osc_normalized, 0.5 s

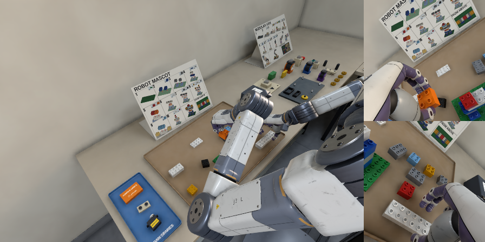R 366 -223 53, 0 0 -100, 100 -3 0, 48, tips 15 15 124, 24 78 126, 7 78 125, -10 40 66, -22 39 60. L 428 40 222, 0 0 -100, -100 -4 0, 26, tips 14 -26 124, 23 -67 125, 6 -67 125, -10 -42 56, -22 -42 50. Base. Camera 114 481 784, 58 -45 -68, -66 -74 -8

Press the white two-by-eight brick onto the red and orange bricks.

[0.000, 0.000, 0.000, 0.000, 0.000, 0.000, 0.00, 0.000, 0.000, 0.000, 0.000, 0.000, 0.000, 0.000, 0.000, 0.000, 0.000, 0.000, 0.000, 0.000, 0.000, 0.000, -0.014, -0.448, -0.480, 0.001, 0.008, -0.020, 0.77, 0.000, 0.000, 0.000, 0.000, 0.000, 0.000, 0.000, 0.000, 0.000, 0.000, 0.000, 0.000, 0.000, 0.000, 0.000, 0.000, 0.000, 0.000]
